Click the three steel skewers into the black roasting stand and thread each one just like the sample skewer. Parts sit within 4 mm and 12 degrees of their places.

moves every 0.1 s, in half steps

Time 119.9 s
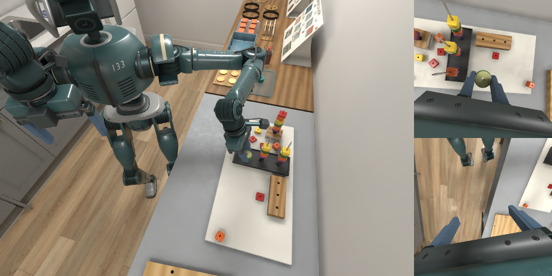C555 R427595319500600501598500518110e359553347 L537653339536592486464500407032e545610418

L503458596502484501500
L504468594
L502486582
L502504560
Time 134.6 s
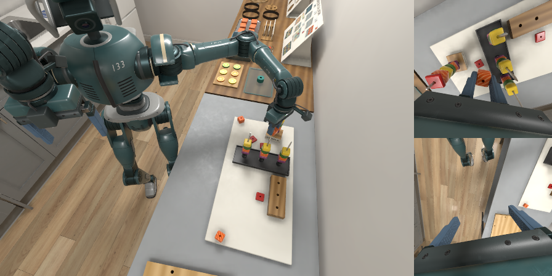C555 R427595319500600501598500518110e359553347 L567660372501600501423501436028e542609442

L453444488499462502500
L451450487500462500500
L445456486502462501500
L441462484502462501500
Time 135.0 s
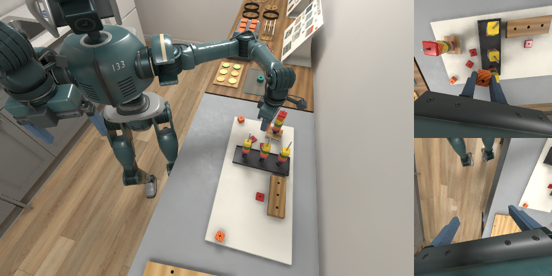C555 R427595319500600501598500518110e359553347 L555648368501600501447501415028e542608441

L433476483499460502500
L429488481499462502500
L437498485500470500500
L451502487500478500500
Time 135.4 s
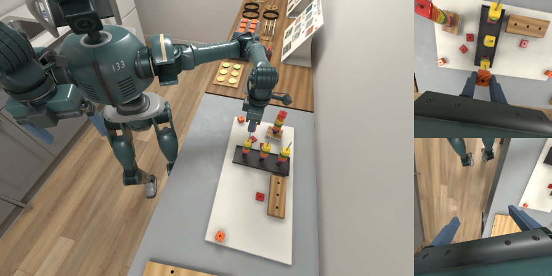C555 R427595319500600501598500518110e359553347 L542645365501600501468501405028e543608438

L473502492499488502500
L490502498
hold
hold
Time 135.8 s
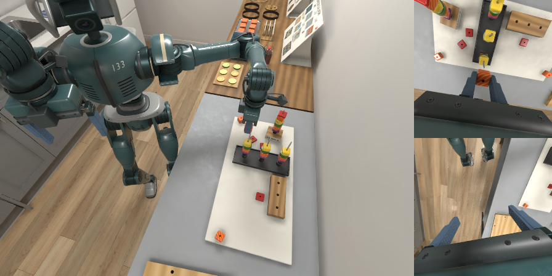C555 R427595319500600501598500518110e359553347 L540646364500600500472500404028e543608437

L510502498502500501500
L518504495
L517508497
L510512498
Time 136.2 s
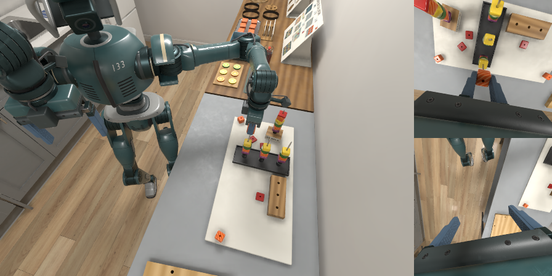C555 R427595319500600501598500518110e359553347 L543647364500600501472501404028e543608437

L503516499
L500520500
L500526500
L500534500
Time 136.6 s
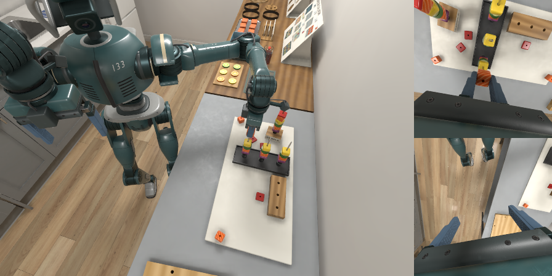C555 R427595319500600501598500518110e359553347 L543652364500600501472501404028e543608437

L500554500
L500566500
L500552500500498500500
L500526500500498500518
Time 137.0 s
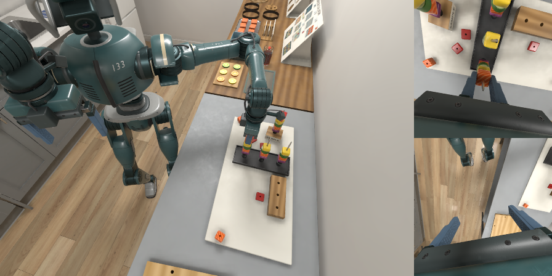C555 R427595319500600501598500518110e359553347 L543663364500600501473501404028e543608438

L500508500500500500500
hold
hold
hold
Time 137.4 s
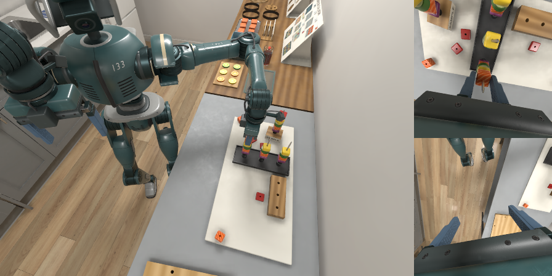C555 R427595319500600501598500518110e359553347 L543663364500600501472501404037e543608438

hold
hold
hold
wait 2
L490476502
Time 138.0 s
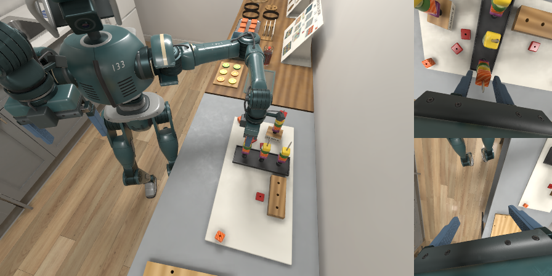C555 R427595319500600501598500518110e359553347 L543663364500600501472501404046e543608438

L479450504
L468436492
L462440472501500498500
L459468440500504496500
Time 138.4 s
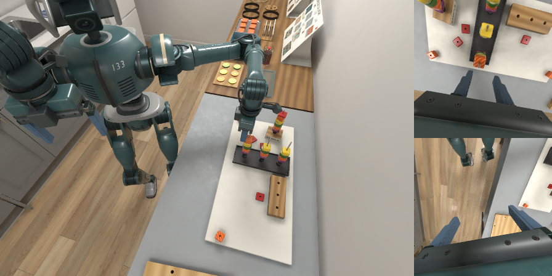C555 R427595319500600501598500518110e359553347 L537652362501600501472501404046e544608435

L461498417498508490500
Re500500500 L464522405497510488500e506510404
L469530403493512486500
L472534402491512485500
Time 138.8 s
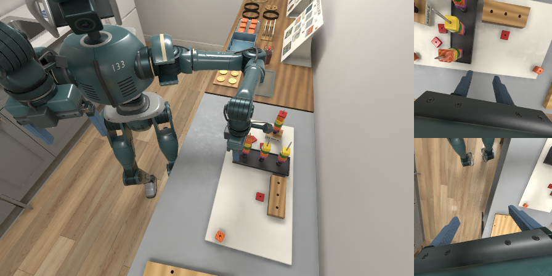C555 R427595319500600501598500518110e359553347 L529655341510599498465501406046e545611416

L474538403494512484495
L474542403494512484500
L474544403492514483500
L475544403490514484500
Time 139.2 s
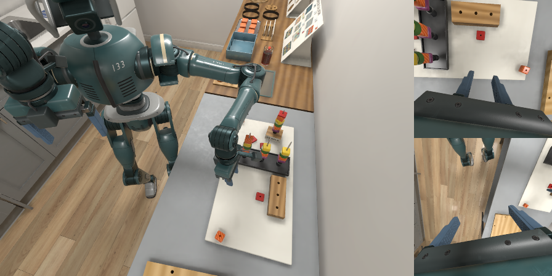C555 R427595319500600501598500518110e359553347 L524664320521597492456502410041e542614396

L475544403491514485500
L475546403491512485500e463512422
L475546403491512487500e458514424
L476546406490510489500
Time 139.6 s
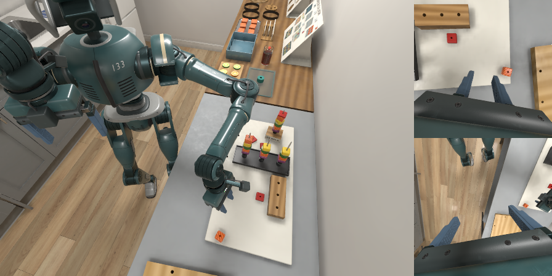C555 R427595319500600501598500518110e359553347 L518673300529594485449502414041e534617380

L477548409493508490500
L478552411496506494500
L481552421
L488550449
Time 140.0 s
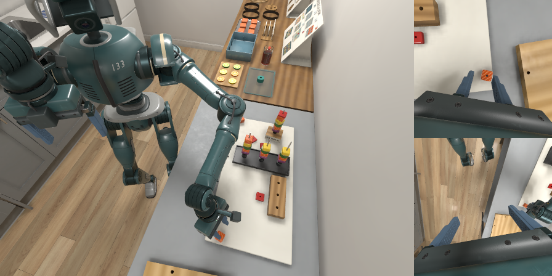C555 R427595318500600501598500518110e359552347 L514683283532593482446502416041e522622365

L495542476498500499500
L501526494
L501510498
hold
hold
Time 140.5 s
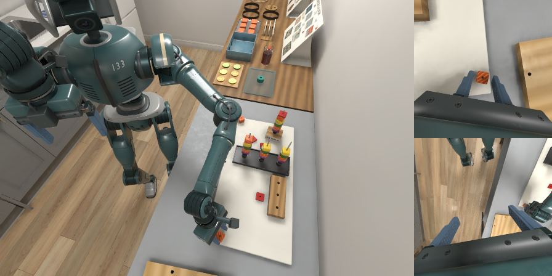C555 R427595319500600501598500518110e359552347 L514687281532593481446501416041e519625363

L500516500
L497530501497502501500
L497534501
L500524500
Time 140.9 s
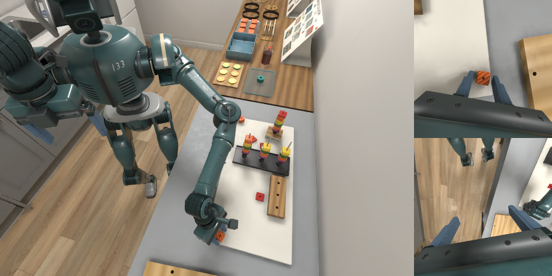C555 R427595319500600501598500518110e359552347 L513693282531593480446500416041e519627363

L500512500
hold
hold
L500500500500500500484
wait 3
